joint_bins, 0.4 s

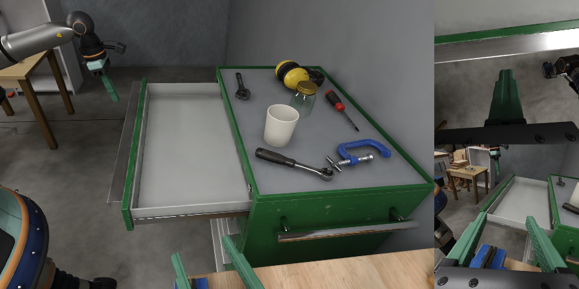R joints 49 27 -27 83 -62 90 -61, 450 -57 1076, -25 94 -24, 97 26 0, 64. L joints 113 125 -97 116 -94 95 -10, 224 548 969, 21 -1 -98, -2 -100 1, 0. Torso joints 347. Camera 423 -230 1430, 14 74 -65, 99 -13 6

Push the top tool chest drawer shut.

127 128 128 128 128 128 128 204 128 137 98 125 115 100 122 0 129
